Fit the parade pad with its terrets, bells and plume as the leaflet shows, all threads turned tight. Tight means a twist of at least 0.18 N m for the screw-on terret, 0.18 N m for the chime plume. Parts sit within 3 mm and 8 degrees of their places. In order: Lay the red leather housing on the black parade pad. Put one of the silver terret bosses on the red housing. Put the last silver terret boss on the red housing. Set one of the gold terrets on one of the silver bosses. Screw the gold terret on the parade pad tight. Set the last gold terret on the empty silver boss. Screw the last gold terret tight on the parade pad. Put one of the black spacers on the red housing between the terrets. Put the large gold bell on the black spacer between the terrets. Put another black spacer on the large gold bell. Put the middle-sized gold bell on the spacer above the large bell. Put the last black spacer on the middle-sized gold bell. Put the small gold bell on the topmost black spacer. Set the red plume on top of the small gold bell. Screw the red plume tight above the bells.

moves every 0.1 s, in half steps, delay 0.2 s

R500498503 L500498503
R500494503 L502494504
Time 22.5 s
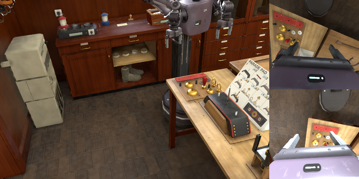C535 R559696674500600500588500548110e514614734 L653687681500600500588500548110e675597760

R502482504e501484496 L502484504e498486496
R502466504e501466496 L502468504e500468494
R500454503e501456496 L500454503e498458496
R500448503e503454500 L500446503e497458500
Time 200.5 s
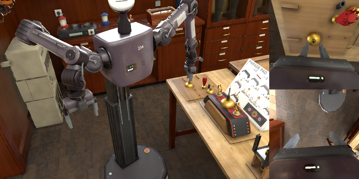C535 R433670441500600500580500559110e380588494 L586755641500600500523500403037e574611628

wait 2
L500508503
L502518504
L500528503
L499532504
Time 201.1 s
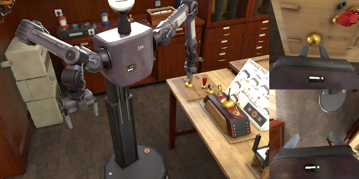C535 R433670441500600500580500559110e380588494 L587756641500600500523500403037e574612628

L499528501
L499516501
L497506500
hold
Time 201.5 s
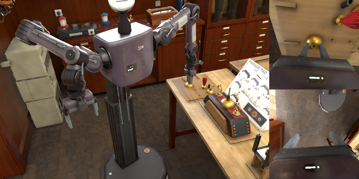C535 R433670441500600500580500559110e380588494 L587762642500600500523500403037e577618627

hold
L499498501500500500463
hold
hold
hold
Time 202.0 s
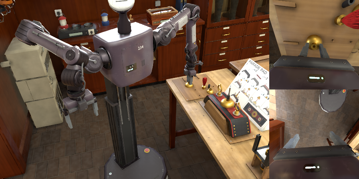C535 R433670441500600500580500559110e380588494 L587763642500600500523500403037e578619627

hold
hold
hold
hold
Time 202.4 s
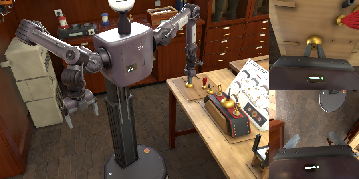C535 R433670441500600500580500559110e380588494 L587763642500600500523500403021e578619627

L497492500
L499484499
L501470496
L501458490e476460506
L506442481
L510432468
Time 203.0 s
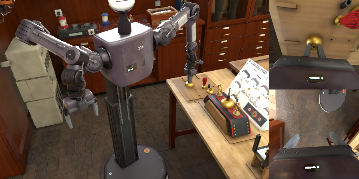C535 R433670441500600500580500559110e380588494 L587760641500600500523500403021e576616627

L515428457
L521428444499500501500
L527432431
L530438422
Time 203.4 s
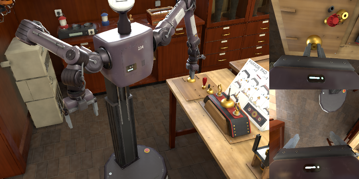C535 R433670441500600500580500559110e380588494 L590746635500600500523500403021e569603627

L530442419500500503500
L531444418
L532448416499500501500e491488495
L532448416
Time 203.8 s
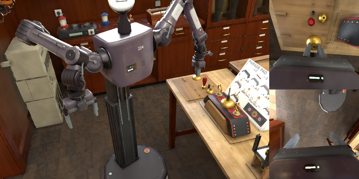C535 R433670441500600500580500559110e380588494 L596732618498600500523500403021e564594623

L534448417499500501500
L532448416
L534448415499500501500
L532448416
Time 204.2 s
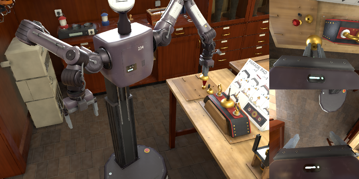C535 R433670441500600500580500559110e380588494 L604720599497600500523500403021e564591622

L532448416499500501500
L532446416
L534446417499500501500
L532448416
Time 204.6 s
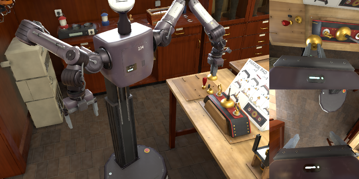C535 R433670441500600500580500559110e380588494 L612709580496600499523500403021e568592619

L534450415
L534454415499500501500e537496444
L528468423e532494440
L523482435
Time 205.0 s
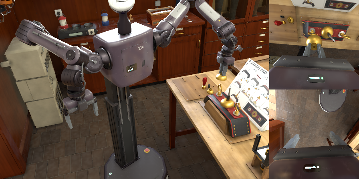C535 R433670441500600500580500559110e380588494 L619697561495600499523500403021e576594611

L517498451
L511512467
L506524484
L503530494
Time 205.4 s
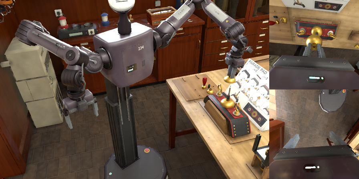C535 R433670441500600500580500559110e380588495 L625694546494600499523500403021e582593599

L499530499
L499524501
L499514501
L497508500
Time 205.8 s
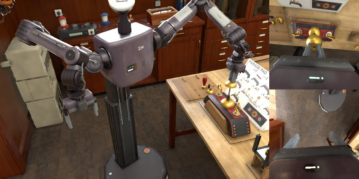C535 R433670441500600500580500559110e380588495 L626700544494600499523500403021e585596596

L496504502
hold
hold
hold
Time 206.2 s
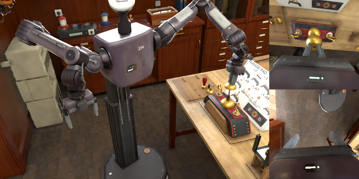C535 R433670441500600500580500559110e380588495 L626703544494600499523500403021e586597596

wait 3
L497504500
L496510499
L497510500
L497510500
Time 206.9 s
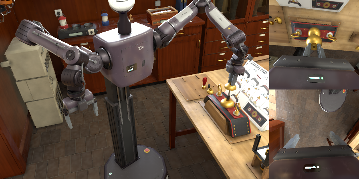C535 R433670441500600500580500559110e380588495 L626704544494600499523500403021e586597596

L499510501
L499508501
hold
hold
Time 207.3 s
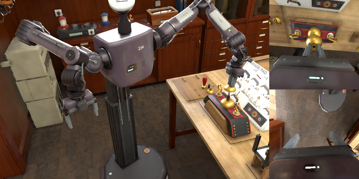C535 R433670441500600500580500559110e380588495 L626707543494600499523500403021e587599595

hold
L499500501
L500502503
L500506503
L503506503
L501506501
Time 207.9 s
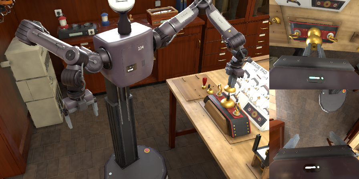C535 R433670441500600500580500559110e380588495 L626707543494600499523500403021e588599595

L501508501
hold
L503502503
hold
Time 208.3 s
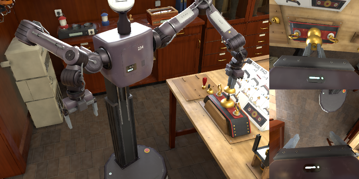C535 R433670441500600500580500559110e380588494 L626709543494600499523500403021e588600595

hold
L501502501500500497500
L501504501501500496500
L501504501501500493500
L499506501500500492500
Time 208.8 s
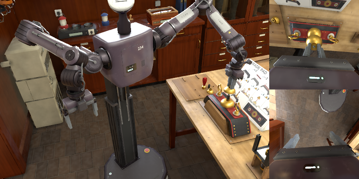C535 R433670441500600500580500559110e380588494 L626710543495600499523500403021e588600595

L499514501501500493500
L499522501
L499532501
L499538501
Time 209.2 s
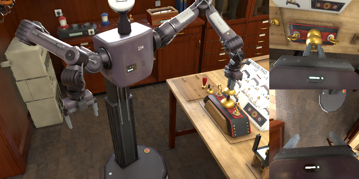C535 R433670441500600500580500559110e380588494 L626712543500600500523500403021e589601595

L499534501
L499524501
L499514501
L499508501500500500516
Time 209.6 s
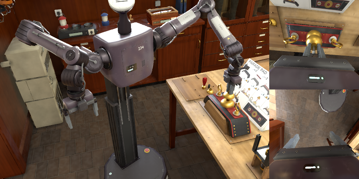C535 R433670441500600500580500559110e380588494 L626720543500600500523500403021e591604593

L499504501
hold
hold
hold
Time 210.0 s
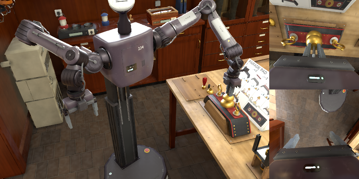C535 R433670441500600500580500559110e380588495 L626723543500600500523500403028e592606592

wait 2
L497494503
L499486501
L497472500
L497456503
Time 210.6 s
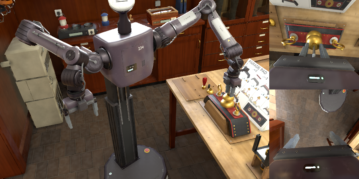C535 R433670441500600500580500559110e380588495 L626722544500600500523500403037e592606592

L497440503
L497428506500500500493
L497428519
L496438534
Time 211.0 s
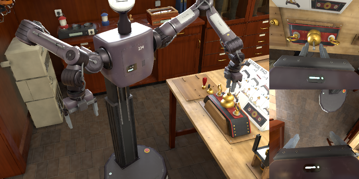C535 R433670441500600500580500559110e380588495 L626711544500600500523500403037e589602595

L496460550500500500500e471478533
L496482564
L494506578
L495526587
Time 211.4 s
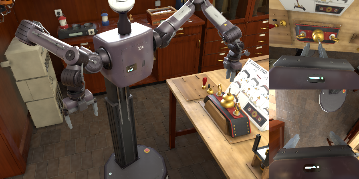C535 R433670441500600500580500559110e380588495 L626700552500600500523500403030e582596602

L495540592
L495544592
L494544591
L494544591
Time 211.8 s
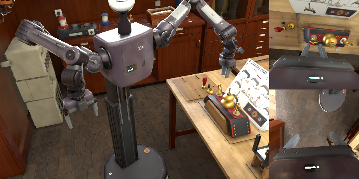C535 R433670441500600500580500559110e380588494 L625707571500600500523500403030e577596612

L492544590
L492544590
L495544589
L495546589
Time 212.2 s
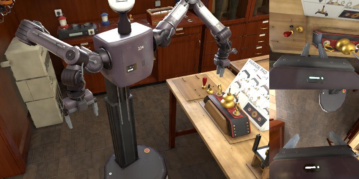C535 R433670441500600500580500559110e380588494 L624717591500600500523500403030e573597618

L495546589
L493546588
L493550583
L493554577
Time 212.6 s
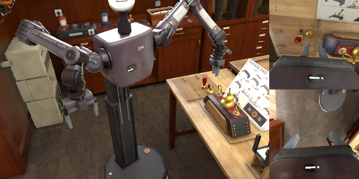C535 R433670441500600500580500559110e380588494 L623728611499600500523500403030e573599620

L494560564
L495562547
L496560531
L497556521
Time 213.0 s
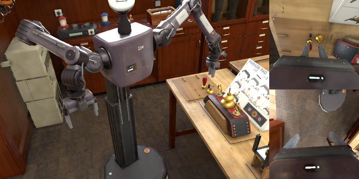C535 R433670441500600500580500559110e380588494 L622741626499600500523500403030e577607622

L496544510
L496532502
L497520500
L499512501
